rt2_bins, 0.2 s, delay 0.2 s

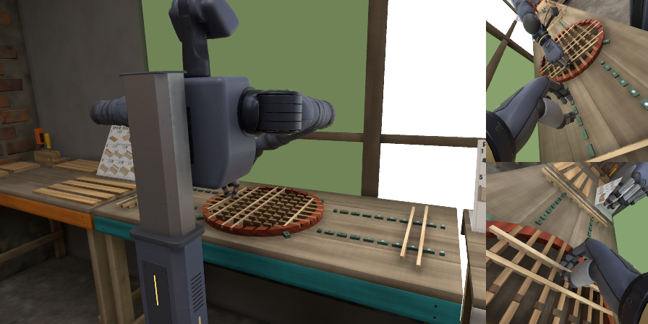R 419 156 815, -3 0 -100, 1 100 0, 4, tips 15 36 124, 24 55 126, 6 55 125, -10 40 62, -21 38 55. L 450 400 913, 0 0 -100, 0 100 0, 24, tips 14 -27 124, 24 -66 126, 6 -66 125, -9 -40 66, -22 -39 59. Base. Camera -693 -573 1269, 83 50 -23, 50 -86 -4

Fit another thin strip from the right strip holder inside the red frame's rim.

0 128 128 129 128 128 128 239 127 121 130 129 133 130 128 133 130 128 128 128 128 128 128 128 128 128 128 128 128 191 128 128 128 128 128 128 128 128 128 128 128 128 128 128 128 128 128 128
